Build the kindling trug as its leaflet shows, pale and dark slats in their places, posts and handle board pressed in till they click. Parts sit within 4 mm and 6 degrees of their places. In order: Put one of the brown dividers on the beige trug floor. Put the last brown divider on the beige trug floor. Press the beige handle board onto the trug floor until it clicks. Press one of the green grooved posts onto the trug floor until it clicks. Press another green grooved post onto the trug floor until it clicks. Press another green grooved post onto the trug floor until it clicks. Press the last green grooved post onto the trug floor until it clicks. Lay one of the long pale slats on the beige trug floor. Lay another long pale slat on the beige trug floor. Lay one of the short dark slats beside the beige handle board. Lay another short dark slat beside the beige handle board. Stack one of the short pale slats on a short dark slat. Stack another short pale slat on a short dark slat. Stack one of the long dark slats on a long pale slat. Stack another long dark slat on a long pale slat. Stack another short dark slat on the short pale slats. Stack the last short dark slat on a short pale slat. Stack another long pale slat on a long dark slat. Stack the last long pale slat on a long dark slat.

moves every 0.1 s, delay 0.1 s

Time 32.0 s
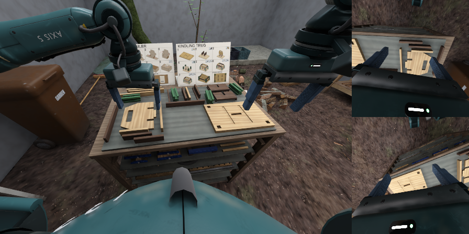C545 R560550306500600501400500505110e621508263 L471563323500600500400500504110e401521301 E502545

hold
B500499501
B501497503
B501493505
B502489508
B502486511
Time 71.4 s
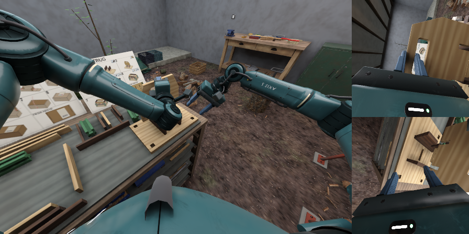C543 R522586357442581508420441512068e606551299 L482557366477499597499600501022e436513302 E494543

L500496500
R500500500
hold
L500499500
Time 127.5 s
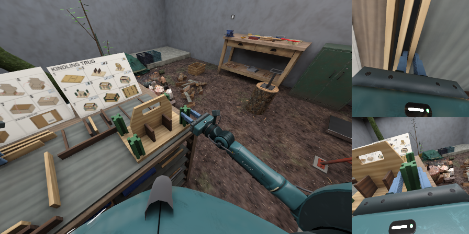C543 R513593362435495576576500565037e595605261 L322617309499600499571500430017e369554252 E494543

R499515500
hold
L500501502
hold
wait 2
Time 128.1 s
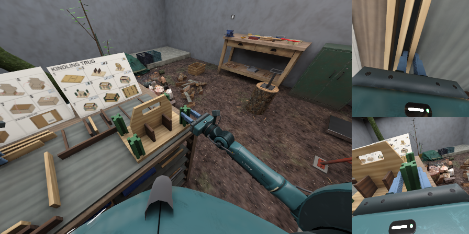C543 R513593362435495576576500565037e595605261 L322617309499600499571500430017e369554253 E494543

L500500501500500500483
hold
hold
hold
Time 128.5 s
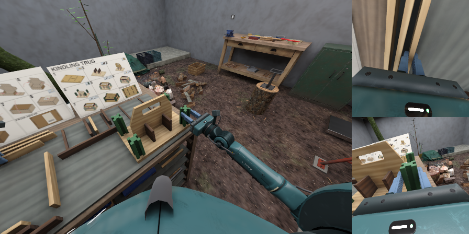C543 R513593362435495576576500565037e595605261 L322617309499600499571500430011e369554252 E494543

R499511500 L499495501
R499503501 L499486501
R499499501 L500478501
R499498501 L500473501
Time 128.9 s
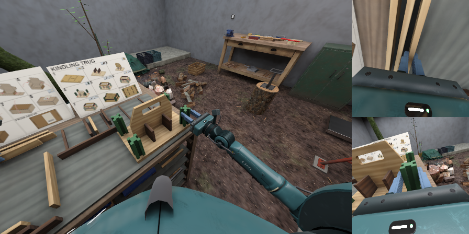C543 R513593361435497576576500565037e594605260 L322613309499600499571500430011e369553252 E494543

L500478501
L500489500
hold
hold
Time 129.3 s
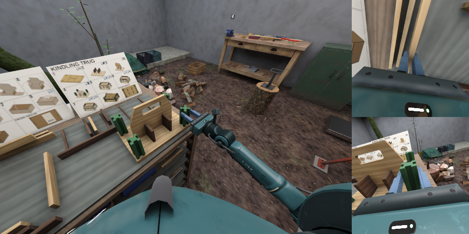C543 R513593361434498575575500566037e594605260 L322606309499600499571499430011e368550251 E494543

hold
hold
L500501499
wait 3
R499498500500500500510 L506482501
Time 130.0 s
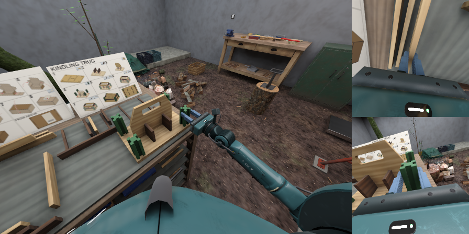C543 R513593361434498575575500566037e594605260 L322606309499600499571499430011e368550250 E494543

R499498500500500500509 L513462502500501500500
L518452502
R501499500 L521451504
R500487500e498501501 L525451505500500499500
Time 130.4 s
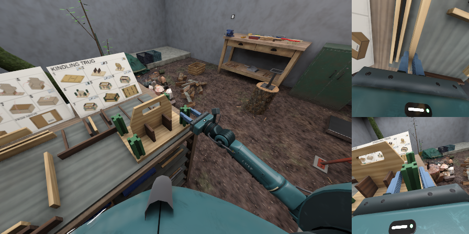C543 R513593361434498575575500566046e594605260 L327593309499600499571500429011e367547248 E494543

R500475500500500499500e497500504 L529453505
R502472501501499494500e503495511 L533456505500501499500
R504476503502498487500e512486519 L538461507e500491503
R506481504503496482500e509490513 L543467509500501500500e500488502
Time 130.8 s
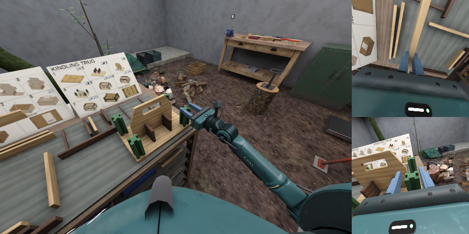C543 R513584361434500575575497566046e594605263 L339572312500600499570500429011e367543248 E494543

R508484503503494478500e526467527 L547474509e500484500
R509486501504492475500e540450532 L551484509e501487501
R515488502505491473500 L554492509e502494505
R517489499506488471500 L555497510500501499500e502499508
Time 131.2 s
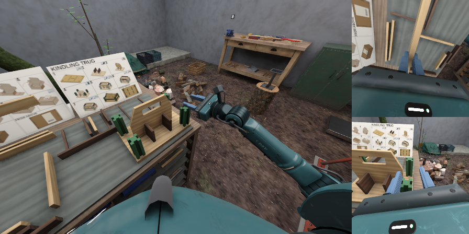C543 R516576362431519570564471571046e605591274 L359561315499600500570500428011e367537248 E494543

R520489496506486469500 L555499510e504499514
R523490493506483469500 L555501510
R525494490505481470500 L555501510e506497518
R528494488505478471500e508473504 L556501511e508491520
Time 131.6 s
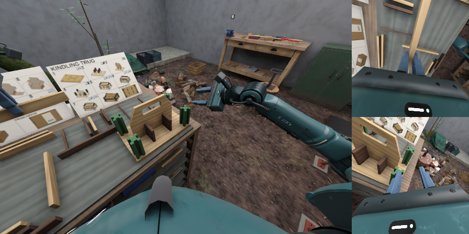C543 R525571360433545558528442577046e615570281 L383559320499600500569500428011e369536254 E494543

R530497485505476471500 L555500510500501499500e509487520
R532499481504474473500 L555500510e512490525
R533501479503473475500 L555500510e514488526
R535504477502472477500 L555501510e517486527
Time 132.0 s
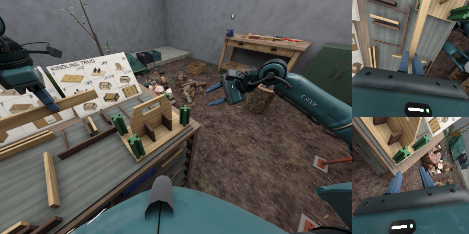C543 R537570353440570540474436573046e619560281 L408560324500600500569500427011e373532264 E494543

R536506474501471479500 L554500510501501499500e520488529
R536507473500471481500 L554499510e523492531
R534508474499472484500 L554500510e527491532
R531510475499474487500 L554501510e530493532
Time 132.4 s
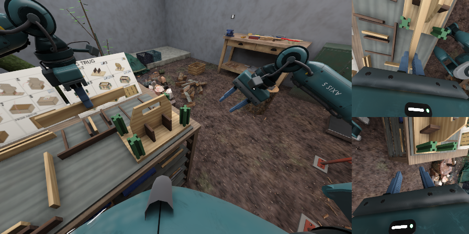C543 R553572342454587518428451550046e622554279 L432560328500600500568500427011e382527277 E494543

R528512476498476489500 L555501510e533494531
R525513477497478491500 L555503510
R521512481497482493500 L554506510
R513508489499489496500 L552513509501501499500
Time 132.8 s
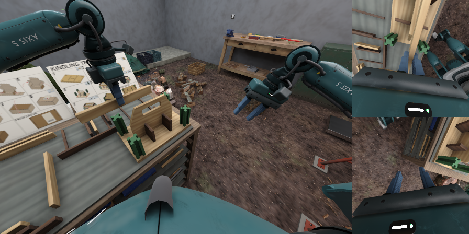C543 R565577331466594501408466520046e625552274 L456561333501600500568500427011e397524290 E494543

R504503496 L549520509
L543529508
L537535507
L527536505500501500500
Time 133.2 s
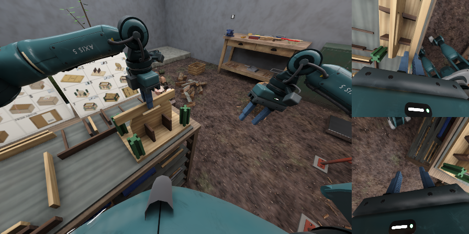C543 R568579328469595497405470511046e626551272 L477569336501600501567500426011e413526300 E494543

R500500500 L518533504
L508520502
L502506500
hold
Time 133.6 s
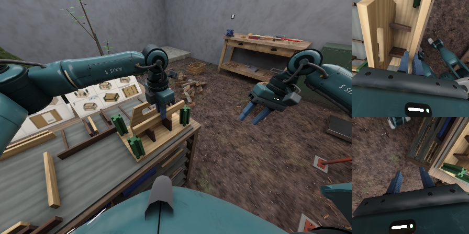C543 R568579328469595497405470512046e626551272 L486583338501600501567500425011e420532303 E494543

hold
hold
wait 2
L499499501
hold
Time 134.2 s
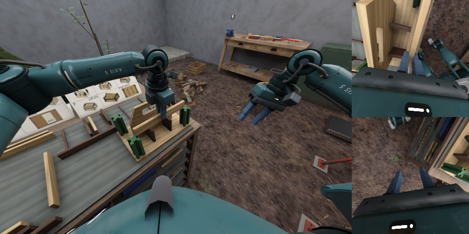C543 R568579328469595497405470512046e626551272 L486583338501600501567500425011e419532303 E494543

L500499500
hold
hold
L500502500498500502500
L500504499497499504500
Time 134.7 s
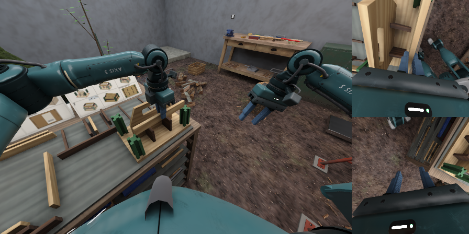C543 R568579328469595497405470512046e626551272 L486582338501600501567500425011e419532303 E494543

L500504499
L500504500499500501500
L500505500
L500506500
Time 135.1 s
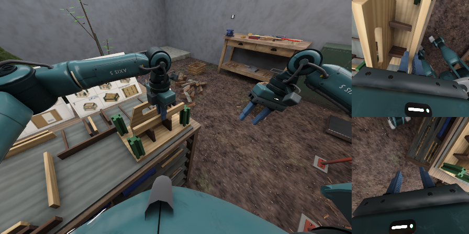C543 R568579328469595497405470512046e626551272 L486584338497600497567500426011e422532304 E494543

L501505501
L502503502
L501504501501500499500
L500506499502500498500
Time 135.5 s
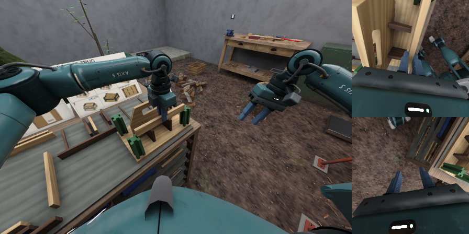C543 R568579328469595497405470512046e626551272 L486586338497600498567500426011e422533304 E494543

hold
L500501500
hold
hold
L499513500
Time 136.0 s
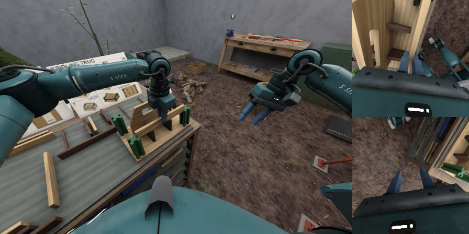C543 R568579328469595497405470512046e626551272 L486588338499600499567500426011e421535304 E494543

L500526500
L500533500
L500533500
L500532500
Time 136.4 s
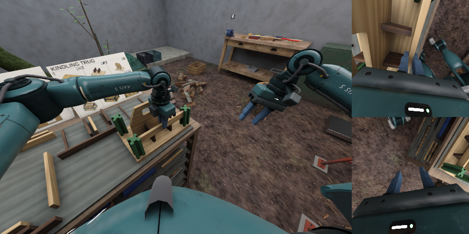C543 R568579328469595497405470512046e626551272 L486599338499600499567500426011e421539304 E494543

L501528500
L500523500
L500518500501500499500
L500511499
